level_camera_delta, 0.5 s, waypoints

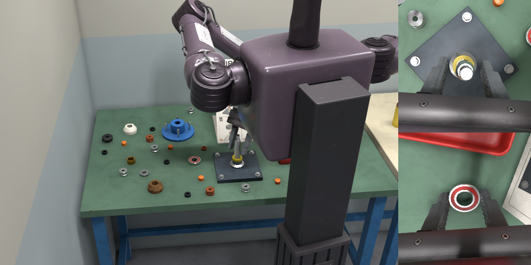R 465 1030 1437, 0 100 0, -34 0 94, 41. L 109 964 1318, -27 91 -32, -76 0 64, 43. Base. Camera 1047, -1 56 83, 100 2 0

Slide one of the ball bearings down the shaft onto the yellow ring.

R500500500500500500494 L484397504504498499515 B500500500
